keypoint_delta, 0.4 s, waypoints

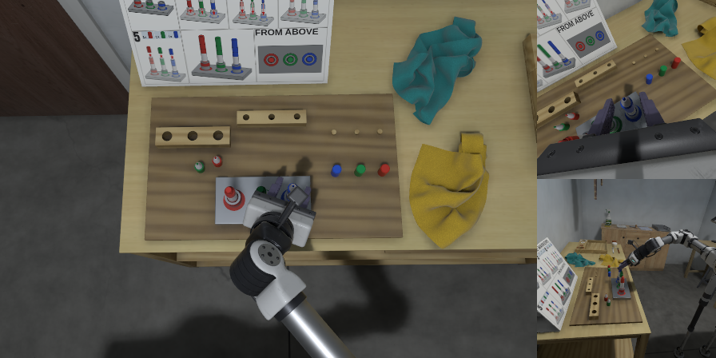R 25 864 180, 26 70 67, 94 -1 -35, 44. Base. Camera 1001, -2 97 23, 100 2 0

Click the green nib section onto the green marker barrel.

R476457502505497502504497500 B500500500
